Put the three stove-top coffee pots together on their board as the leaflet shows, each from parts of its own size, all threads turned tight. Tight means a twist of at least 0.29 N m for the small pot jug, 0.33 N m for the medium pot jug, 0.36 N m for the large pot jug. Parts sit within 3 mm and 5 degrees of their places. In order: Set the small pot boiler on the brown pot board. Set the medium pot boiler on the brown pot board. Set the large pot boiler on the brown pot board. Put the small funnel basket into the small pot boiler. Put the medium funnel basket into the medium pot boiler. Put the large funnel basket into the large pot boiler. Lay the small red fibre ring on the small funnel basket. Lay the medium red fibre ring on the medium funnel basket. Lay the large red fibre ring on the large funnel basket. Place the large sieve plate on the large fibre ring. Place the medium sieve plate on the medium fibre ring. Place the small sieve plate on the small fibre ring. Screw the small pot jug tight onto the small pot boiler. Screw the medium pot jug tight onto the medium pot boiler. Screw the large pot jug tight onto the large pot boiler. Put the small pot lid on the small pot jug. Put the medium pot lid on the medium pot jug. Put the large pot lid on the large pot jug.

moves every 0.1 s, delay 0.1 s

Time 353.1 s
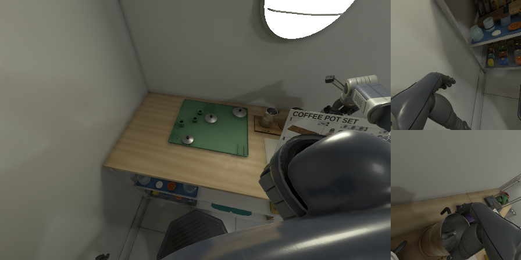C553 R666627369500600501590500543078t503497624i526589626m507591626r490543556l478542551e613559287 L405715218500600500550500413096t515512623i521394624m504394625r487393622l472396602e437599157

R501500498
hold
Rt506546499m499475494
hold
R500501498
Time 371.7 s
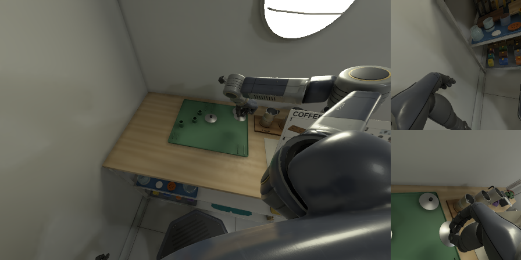C554 R558627371499600500589501546007t515535624i524557626m506557625r490542556l478541551e594553316 L405714217500600500550500413096t515512623i521394624m504394625r487393622l472396602e436599156

R550489511500515500500e512496486
R550491510500515500500e509494488
R550492511501515499500e506497492
R548494511501515499500e505501494
R544497509500514500500e503504497
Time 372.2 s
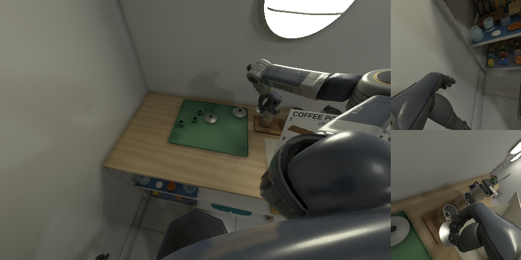C554 R586623377500600500598500518007t515535624i524557626m506557625r490542556l478541551e600551309 L404715217500600500550500414096t515512623i521394624m504394625r487393622l472396602e436599156

R535502507500511500500e500505501
R524507505501507499500
R513507502501504499500
R505503500
hold
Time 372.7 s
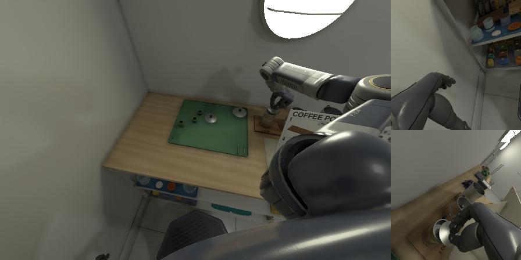C554 R600625380500600500600500503007t515535624i524557626m506557625r490542556l478541551e600554309 L404715217500600500550500413096t515512623i521394624m504394625r487393622l472396602e436599156

R499499499500500500500
Rt503513496i498491497r500501499
hold
hold
hold
R499499498
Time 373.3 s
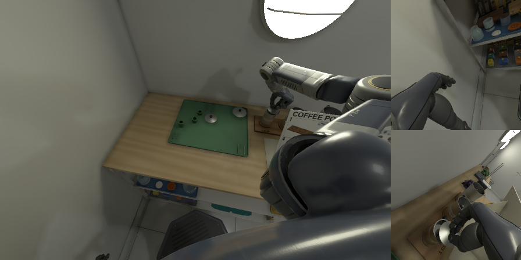C554 R600625381500600500600500503007t516534624i524557626m506556625r490543556l478541551e600554309 L404715217500600500550500413096t515512623i521394624m504394625r487393622l472396602e436599156

hold
hold
hold
R503502504
R506505508
R505507507
